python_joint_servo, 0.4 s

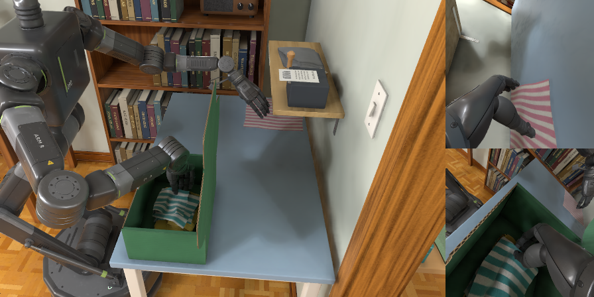R joints 59 53 -78 105 84 -60 -40, 390 -180 813, -2 -17 -98, 8 98 -17, 0, tips 17 43 123, 21 58 126, 4 55 125, -12 51 122, -27 53 109. L joints 48 28 -29 53 67 -49 -80, 674 303 818, 47 19 -86, -44 90 -4, 96, tips 15 12 123, 21 -106 124, 4 -106 126, -13 -107 122, -28 -103 103. Torso joints 310. Base. Camera 526 -984 1623, 1 78 -62, 100 0 1
right.servo_j([1.023, 0.924, -1.354, 1.834, 1.474, -1.039, -0.692])
right.gripper.move(0.000)
right.move_thumb(0.017, 0.043, 0.123)
right.move_index(0.021, 0.058, 0.126)
right.move_middle(0.004, 0.055, 0.125)
right.move_ring(-0.012, 0.051, 0.122)
right.move_little(-0.027, 0.053, 0.109)
left.servo_j([0.846, 0.493, -0.512, 0.922, 1.169, -0.863, -1.401])
left.gripper.move(0.096)
left.move_thumb(0.015, 0.012, 0.123)
left.move_index(0.021, -0.106, 0.124)
left.move_middle(0.004, -0.106, 0.126)
left.move_ring(-0.013, -0.107, 0.122)
left.move_little(-0.028, -0.103, 0.103)
torso.move(0.310)
base.move(0.000, 0.000, 0.000)

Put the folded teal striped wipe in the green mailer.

right.servo_j([1.018, 0.914, -1.357, 1.831, 1.463, -1.033, -0.684])
right.move_thumb(0.016, 0.051, 0.119)
right.move_index(0.021, 0.049, 0.122)
right.move_middle(0.004, 0.054, 0.124)
left.move_thumb(0.015, 0.012, 0.124)
left.move_ring(-0.012, -0.107, 0.122)
left.move_little(-0.028, -0.105, 0.102)
